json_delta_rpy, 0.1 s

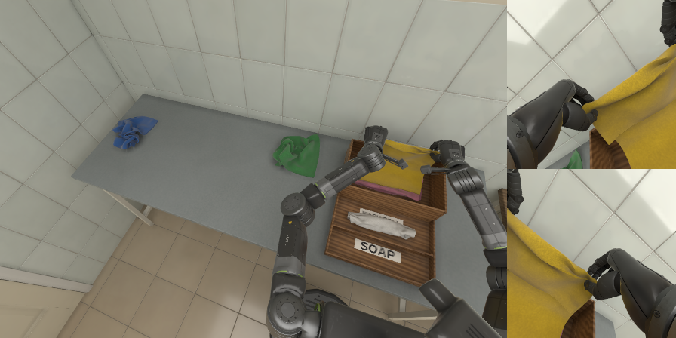R 746 -184 199, 53 2 -85, 85 6 53, 4, tips 16 39 123, 21 59 126, 4 58 125, -13 53 122, -27 55 109. L 753 28 198, 52 -5 -85, -84 12 -53, 3, tips 16 -43 121, 21 -60 125, 4 -62 125, -13 -57 122, -27 -59 109. Base. Camera 12 245 1010, 49 23 -84, 32 -95 -7

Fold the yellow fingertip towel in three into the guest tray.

{"right": {"position": {"x": 3.8, "y": -0.4, "z": -4.3}, "rotation": {"roll": -0.2, "pitch": -0.8, "yaw": -0.2}, "grip": 0.00}, "left": {"position": {"x": 4.2, "y": -0.3, "z": -4.4}, "rotation": {"roll": 0.2, "pitch": -0.8, "yaw": 0.0}, "grip": 0.00}}
